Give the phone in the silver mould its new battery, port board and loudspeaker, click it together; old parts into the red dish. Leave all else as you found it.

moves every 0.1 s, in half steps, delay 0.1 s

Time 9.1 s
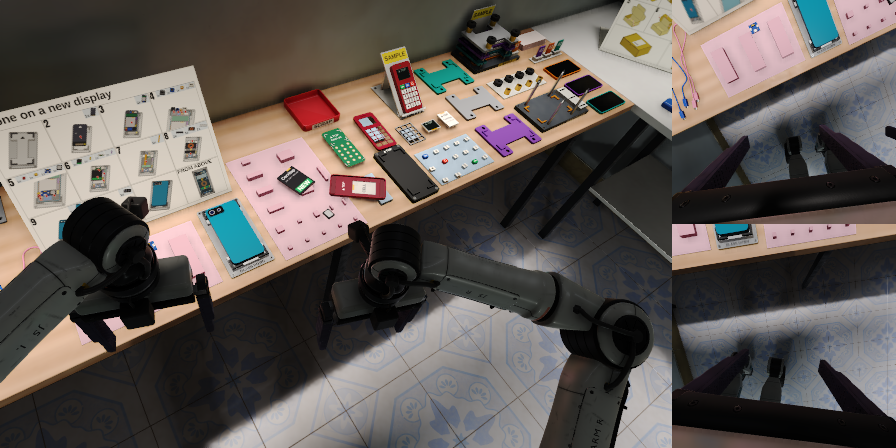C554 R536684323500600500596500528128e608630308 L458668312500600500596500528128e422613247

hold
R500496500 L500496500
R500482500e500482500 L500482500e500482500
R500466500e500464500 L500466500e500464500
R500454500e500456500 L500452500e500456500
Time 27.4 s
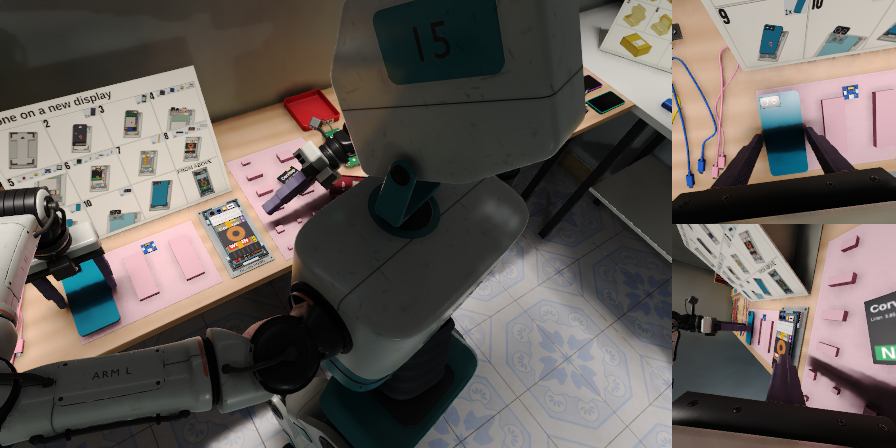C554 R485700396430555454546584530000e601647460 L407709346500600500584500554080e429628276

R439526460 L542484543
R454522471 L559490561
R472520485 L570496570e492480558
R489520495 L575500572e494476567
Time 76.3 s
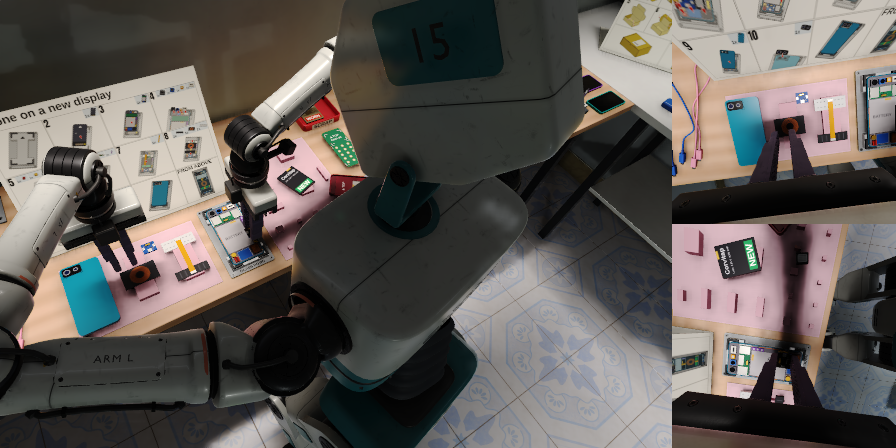C554 R482700387499600500555501416024e537609433 L424697357500600500584500555018e428623282

R535500600501500498500
R534500602
R533500600
R535500600
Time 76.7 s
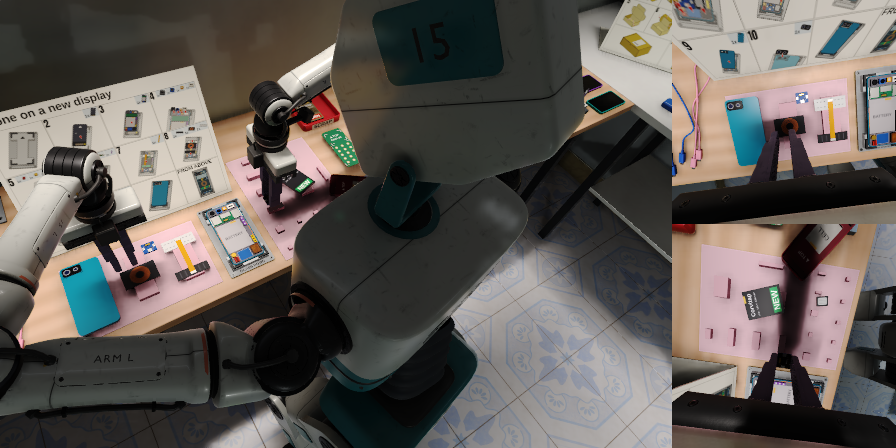C554 R490700409500600500555500416024e552610445 L424698357500600500584500555018e428623282

R535502600e565508531
R535500600
R533500600
R535500600
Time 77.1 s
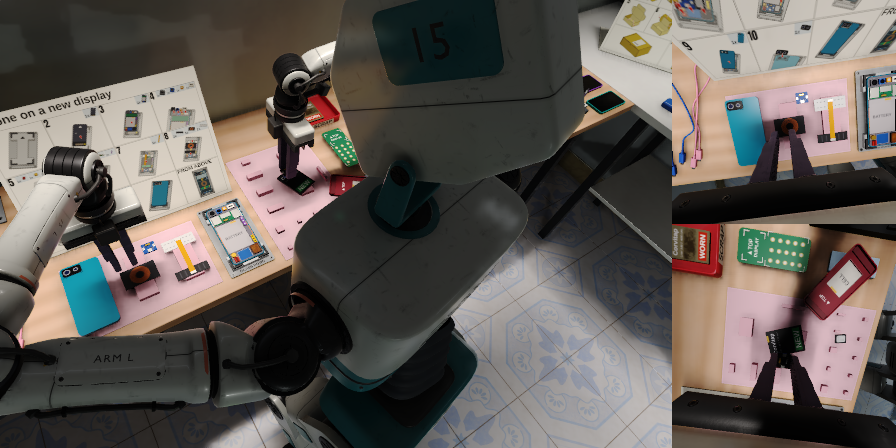C554 R497700431500600500555500416024e567613453 L424698357500600500584500555018e428623282

R535500600
R533500600
R533500600e538510508
R535500600e533508506
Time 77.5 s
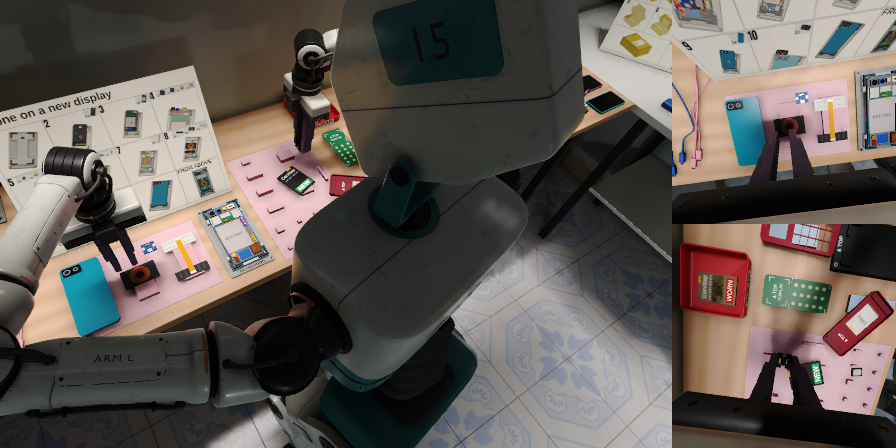C554 R505700453500600499555500416024e578617457 L424698357500600500584500555018e428623282

R532498601
R532500601
R535502600
R534504598
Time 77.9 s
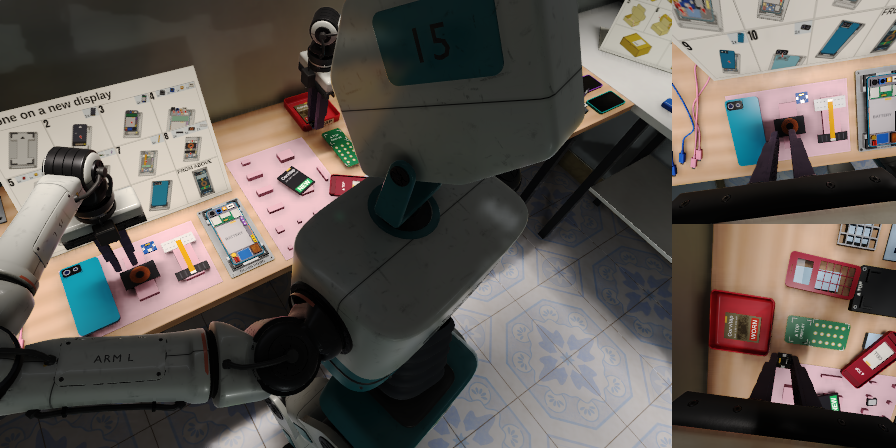C554 R512700475500600499555499416024e584620458 L424698357500600500584500555018e428623282

R530508592
R526514579
R516518553
R508518527
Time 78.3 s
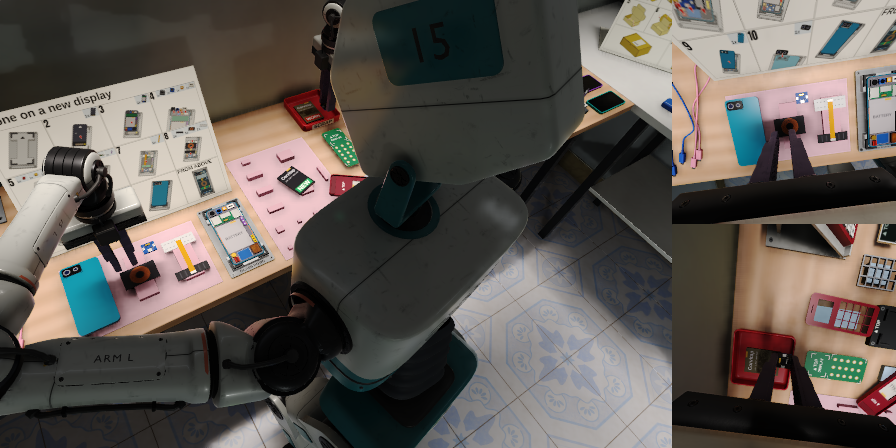C554 R519702495500600499555499416024e584625459 L424698357500600500584500555018e428623282

R502512510
hold
hold
hold
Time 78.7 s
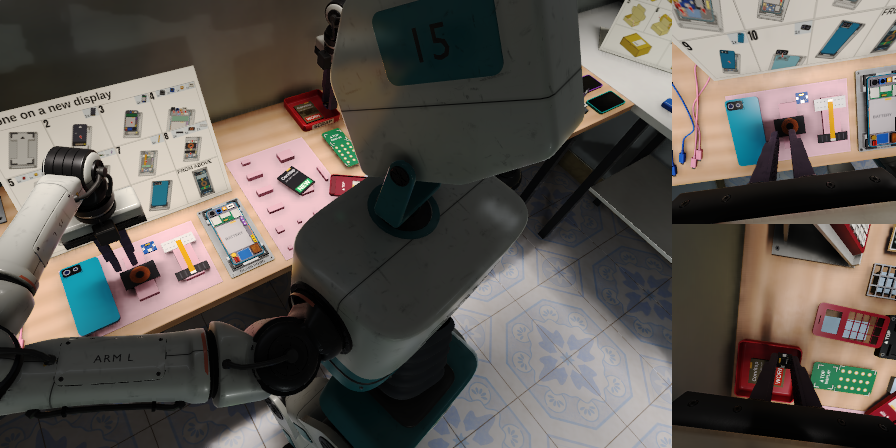C554 R520704498500600500555500416024e584626459 L424698357500600500584500555018e428623282

R501504498
R501510498
R501518498
R498524499
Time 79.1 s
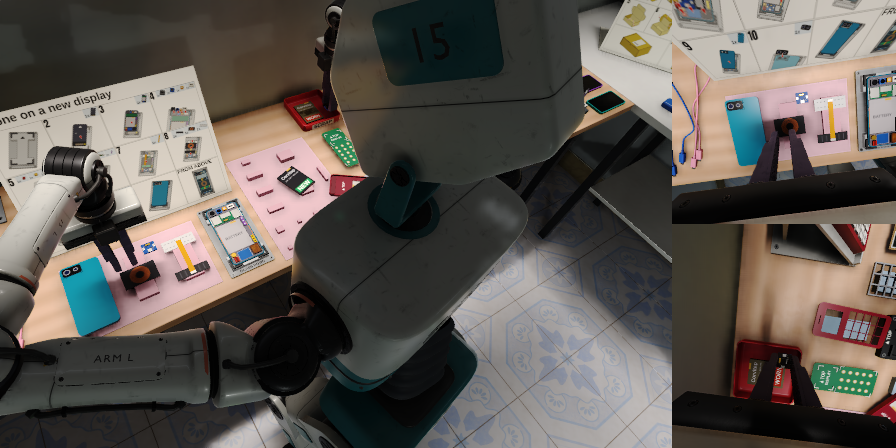C554 R521706498500600500555500416024e584627459 L424698357500600500584500555018e428623282

R498528499e496504500
R500530500
R500524500
R500518500
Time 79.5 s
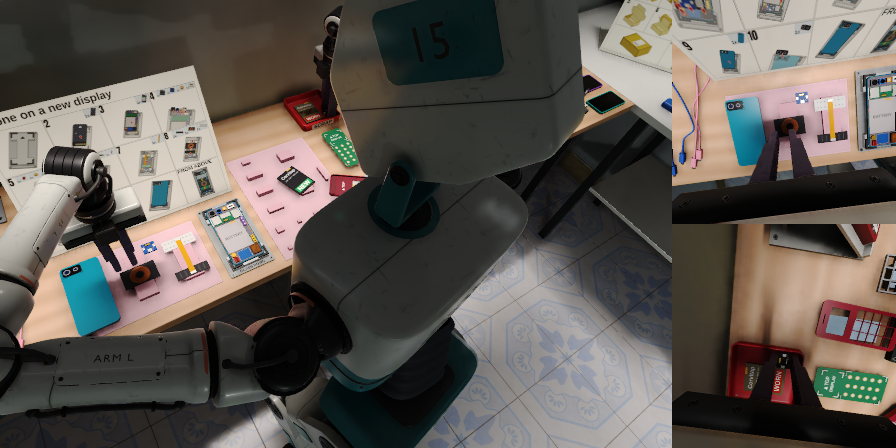C554 R520712498500600500555500416024e583628460 L424698357500600500584500555018e428623282

hold
R500502500
hold
hold
R500502500500500500510
R500502500500500500507
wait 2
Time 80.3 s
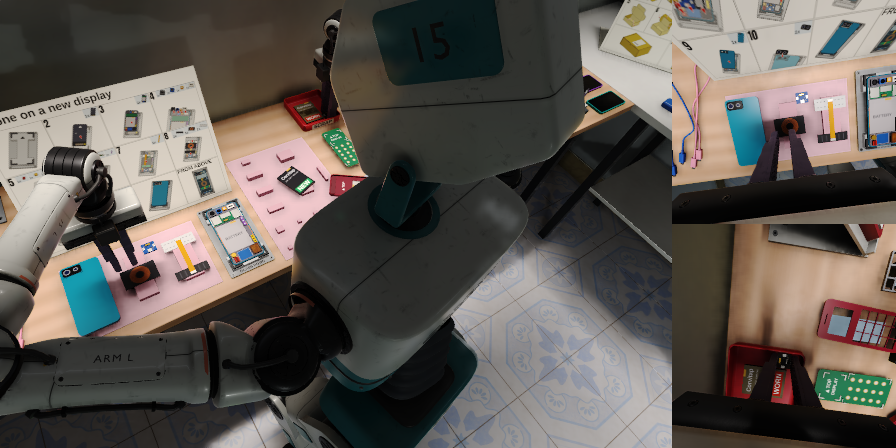C554 R520713498500600500555500416024e583629460 L424698357500600500584500555018e428623282

hold
hold
hold
hold
R500496500
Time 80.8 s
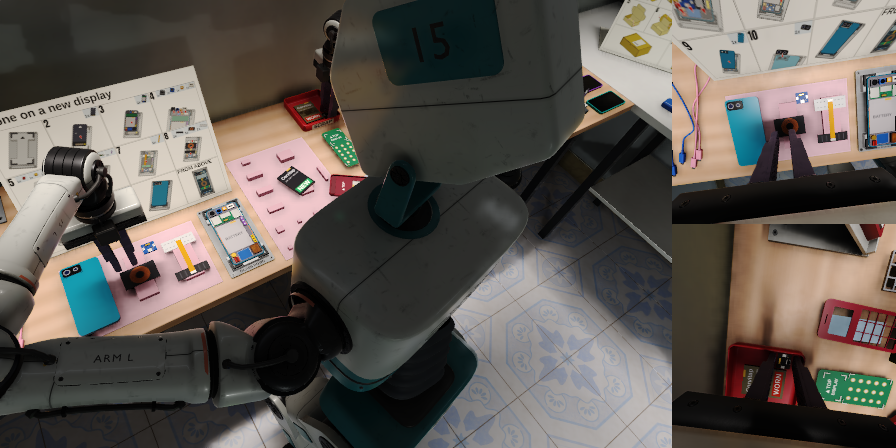C554 R520713498500600500555500416031e583629460 L424698357500600500584500555018e428623282

R500492500
R500484500
R500474500
R500474500
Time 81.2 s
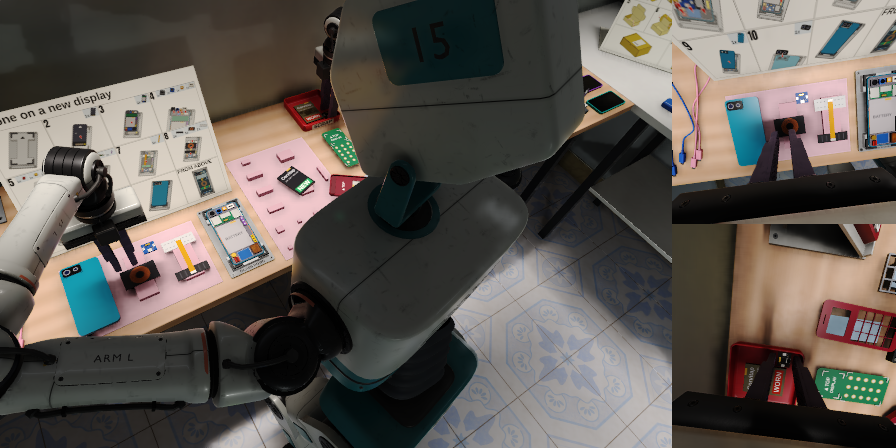C554 R520711498500600500555500416031e583629460 L424698357500600500584500555018e428623282

hold
hold
hold
hold
R496478489500500500496
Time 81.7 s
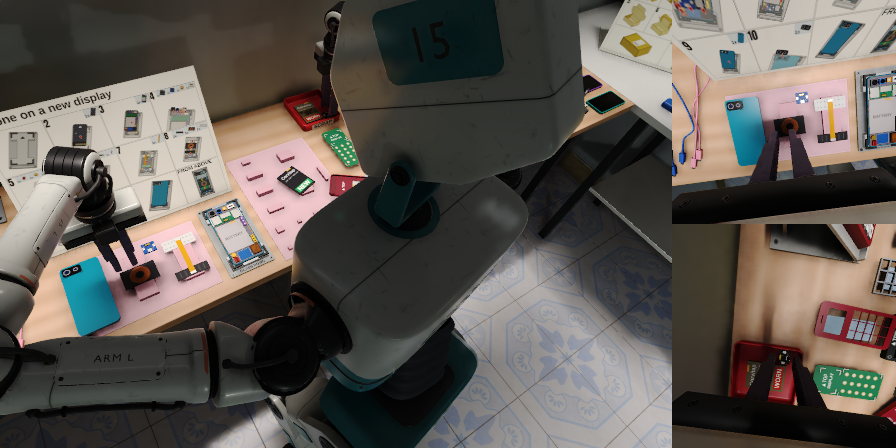C554 R520708498500600500555500416031e583627460 L424698357500600500584500555018e428623282

R492460474
R482458446
R474470419
R470484404
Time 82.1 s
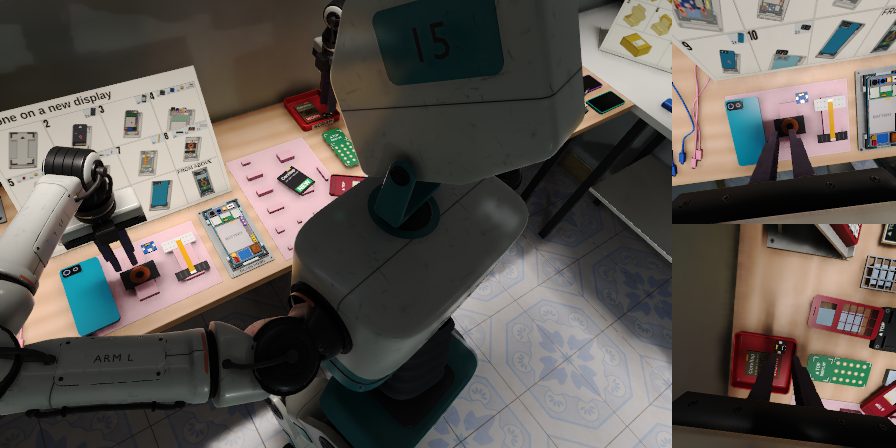C554 R518702492500600500555500416027e585624459 L424698357500600500584500555018e428623282

R469494401e494476493
R470500399
R468500399
R468500399
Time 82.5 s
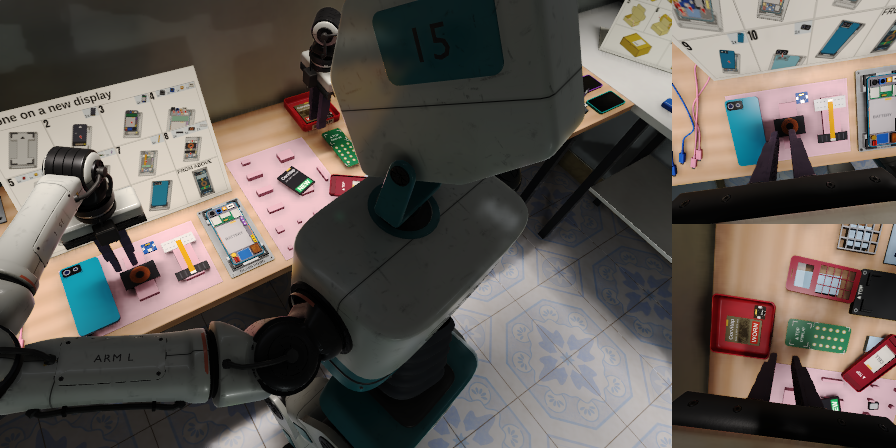C554 R512700471500600501555501416027e584619458 L424698357500600500584500555018e428623282

R467500400
R467500400
R468500399e454480486
R468500399
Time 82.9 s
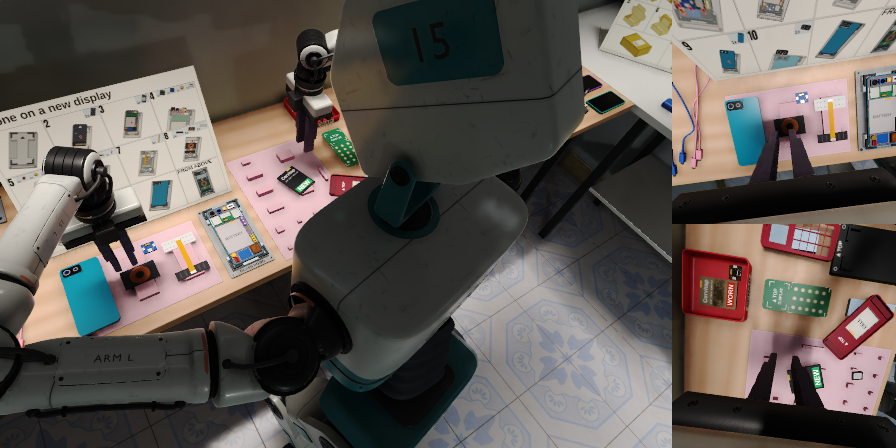C554 R504700449500600501555501416027e577616456 L424698357500600500584500555018e428623282

R468500399
R467500400
R467500400
R470500399e436484467
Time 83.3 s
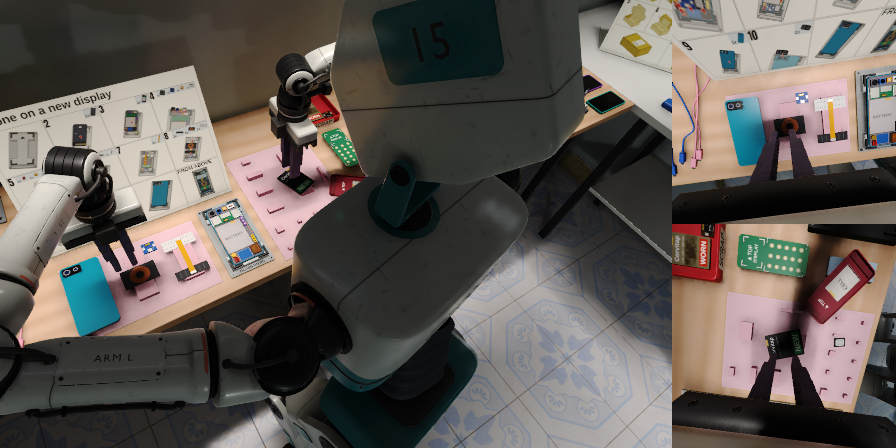C554 R497700427500600501555500416027e565612452 L424698357500600500584500555018e428623282

R470500399e434484460
R467500400e433488458
R467500400e433492453
R468502399
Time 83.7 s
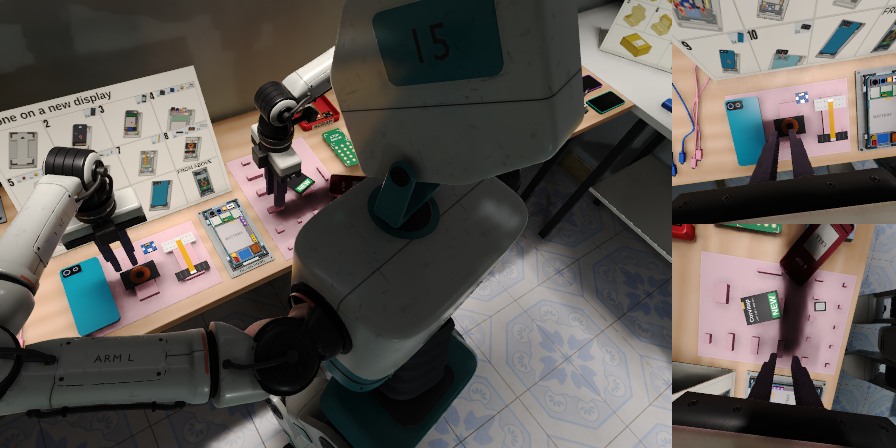C554 R490700405500600501555500416027e550609443 L424698357500600500584500555018e428623282

R466506402
R472518414
R478530427
R486532457
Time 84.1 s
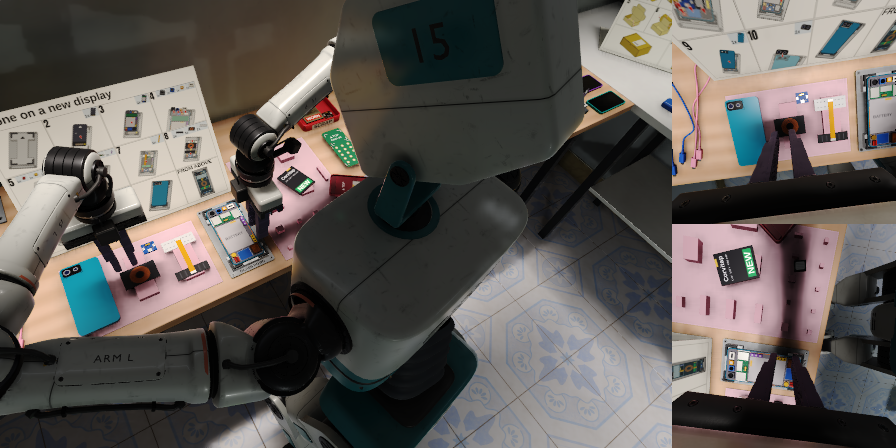C554 R484702384500600501555500416027e536609431 L424698357500600500584500555018e428623282

R495528482
R497516497
hold
R500500500
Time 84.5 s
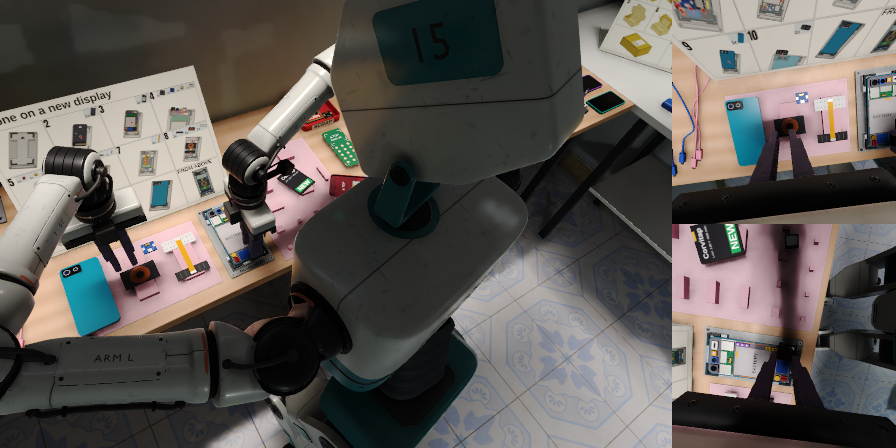C554 R482707378500600500554500416027e530612427 L424698357500600500584500555018e428623282

hold
hold
R500504500
R500510500
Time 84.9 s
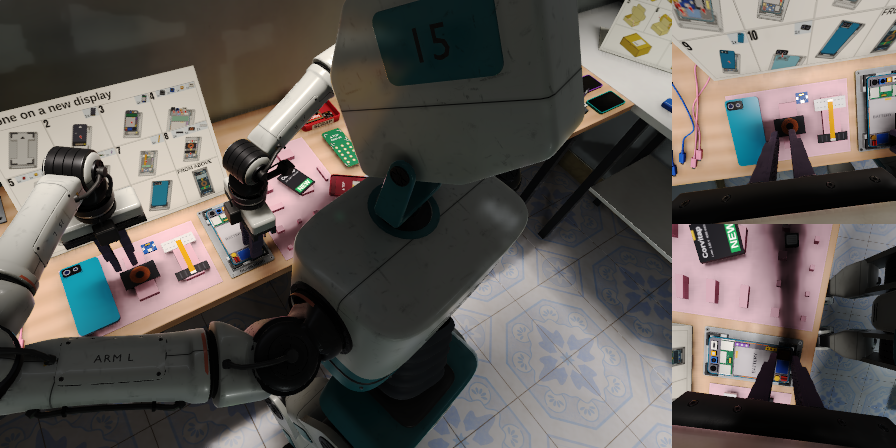C554 R482708378500600500555500416027e531612428 L424698357500600500584500555018e428623282

R500512500
R500508500
R499506502
hold
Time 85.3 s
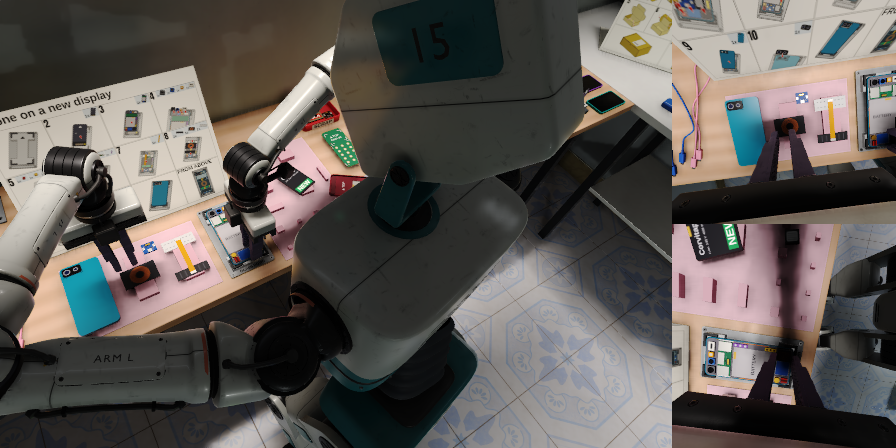C554 R482709377500600500555500416027e530613428 L424698357500600500584500555018e428623282

hold
R500502500500500500492
hold
hold
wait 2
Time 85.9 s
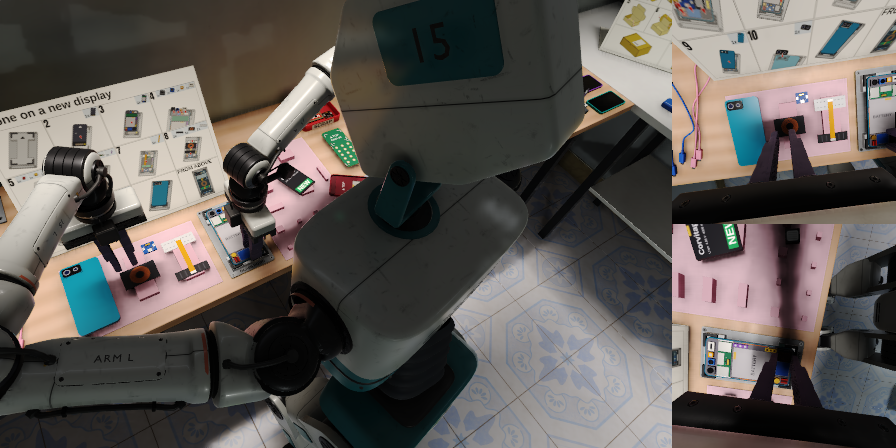C554 R482710378500600500555500416023e530614428 L424698357500600500584500555018e428623282

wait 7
R500500500
R500496500
R500488500
R502478501
R505468513
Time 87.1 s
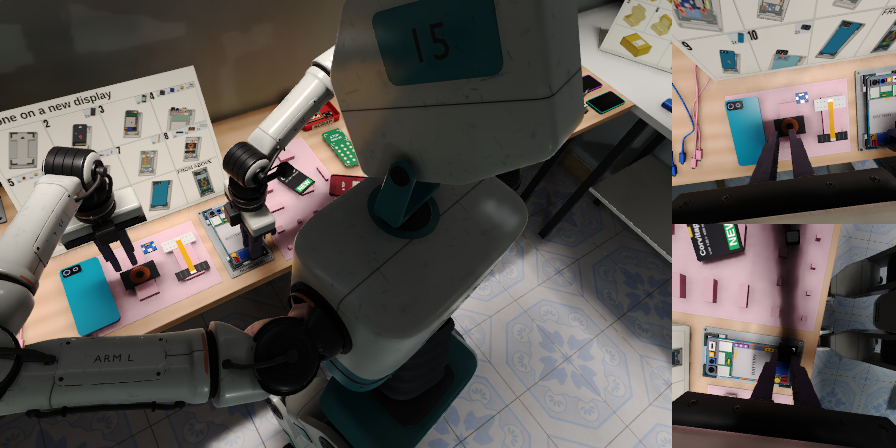C554 R482709378500600500555500416023e530613428 L424698357500600500584500555018e428623282

R509460530
R516466559
R521476588502500501500e558482547
R525488603504500502500
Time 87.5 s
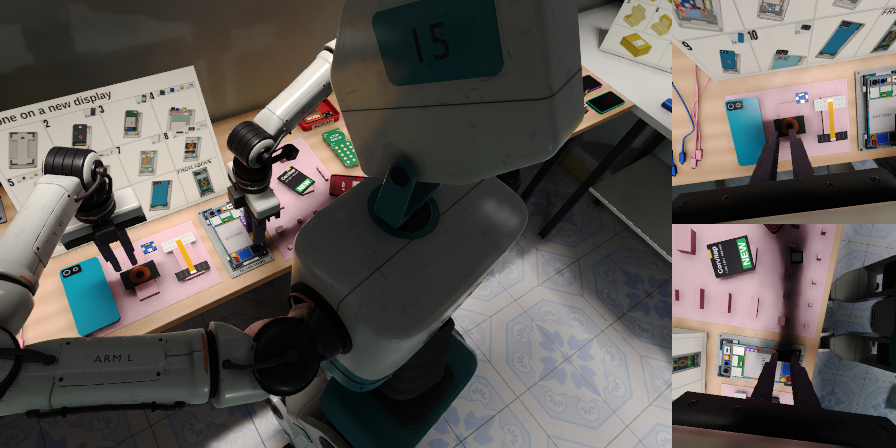C554 R484701385500600500555500416023e537610433 L424698357500600500584500555018e428623282

R527496603504500502500
R527500603504500500500
R526502605504500500500
R526502605504500502500
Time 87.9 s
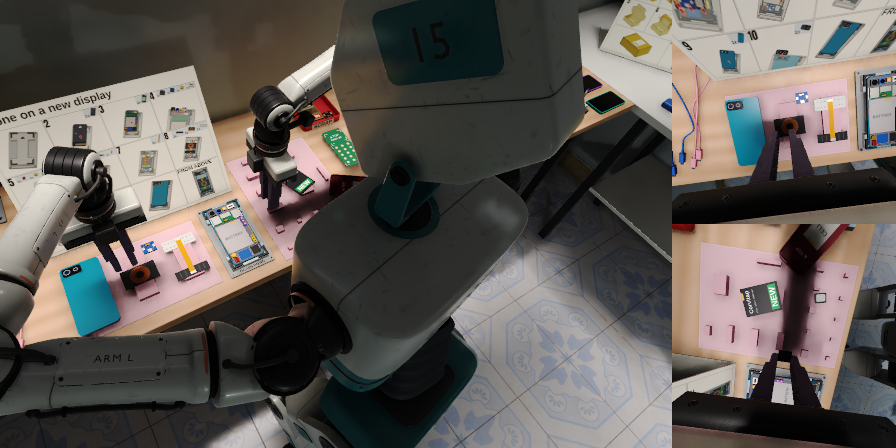C554 R489700407498600502555503416023e551609444 L424698357500600500584500555018e428623282

R527500603504500502500
R526500605505500502500e560508527
R526500605e558506521
R526498605504500502500
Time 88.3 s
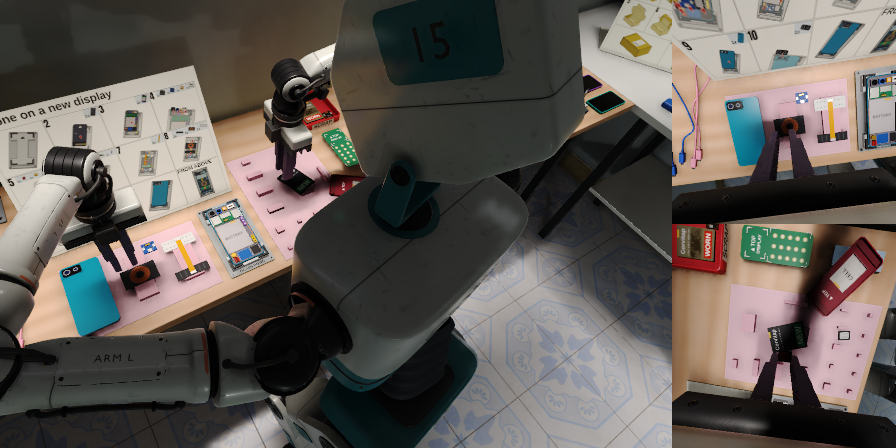C554 R495700430497600504555505417023e565612452 L424698357500600500584500555018e428623282

R527500603504500502500
R527502603504500502500
R524500604505502502500
R526500605
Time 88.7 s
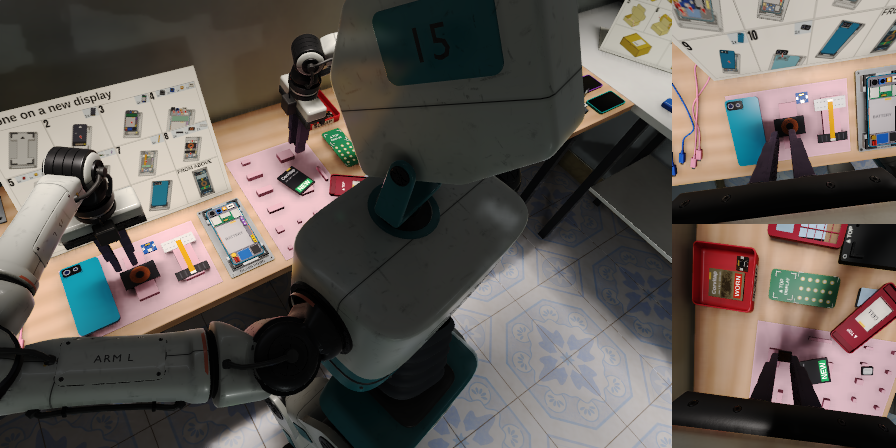C554 R501700453495600506555508417023e577615456 L424698357500600500584500555018e428623282

R527500603504500502500e528510506
R527500603504500502500
R524498604505500502500
R526502605
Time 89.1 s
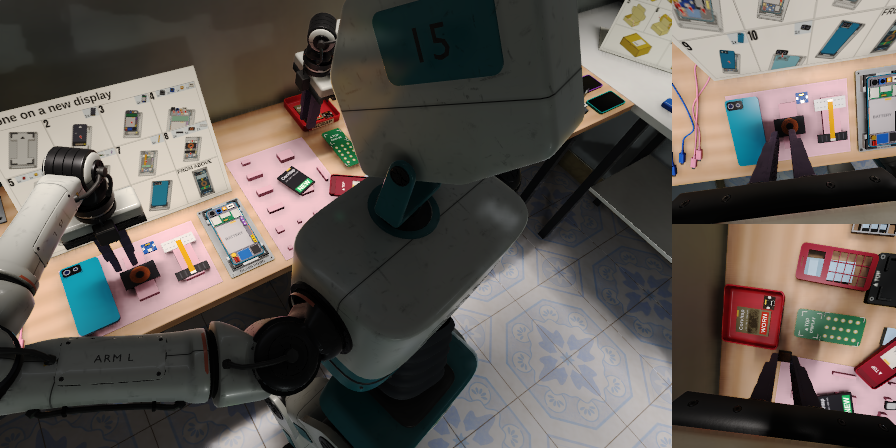C554 R507700476494599508554510417023e584618457 L424698357500600500584500555018e428623282

R525502603504500502500
R524506596504500502500
R520510583
R513516556
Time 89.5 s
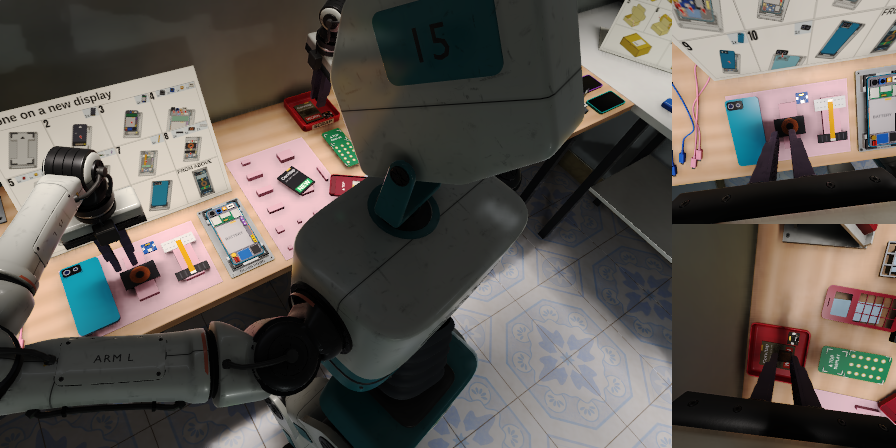C554 R513700498493599510554512417023e584623459 L424698357500600500584500555018e428623282

R507518529
R501512512
R501504503502500501500
hold
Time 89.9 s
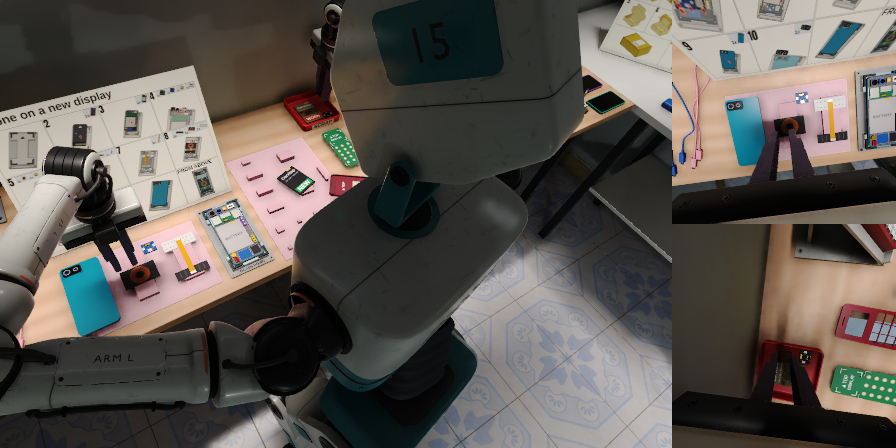C554 R515704506493599511554513417023e582626459 L424698357500600500584500555018e428623282

hold
R498506499
R498512499
R498518499
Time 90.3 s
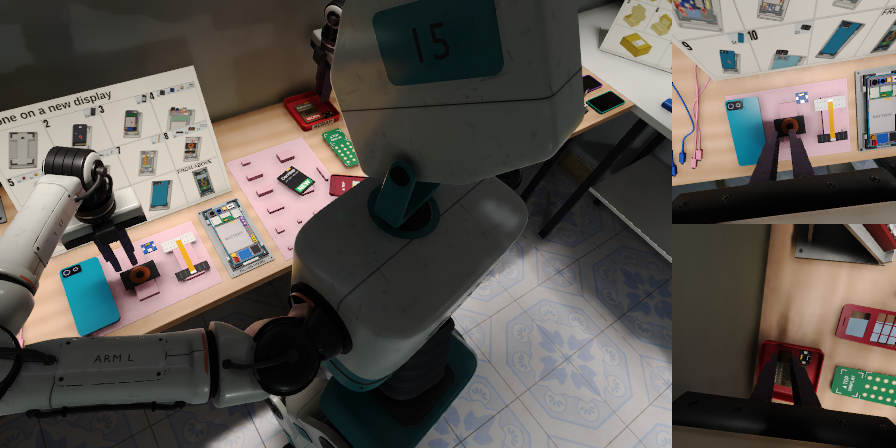C554 R515704506492599511554514417023e583626459 L424698357500600500584500555018e428623282

R498524499
R500528500
R500530500
R500524500
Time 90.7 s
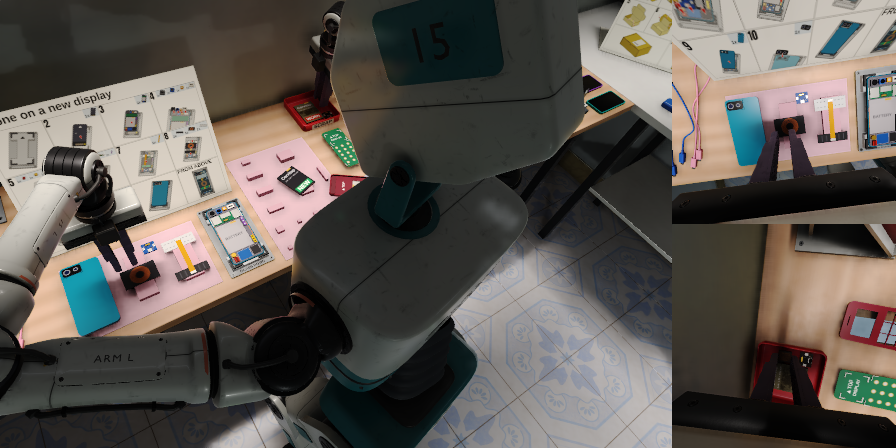C554 R514709506492599511554514417023e582628460 L424698357500600500584500555018e428623282

R500518500
hold
hold
R500502500500500500510
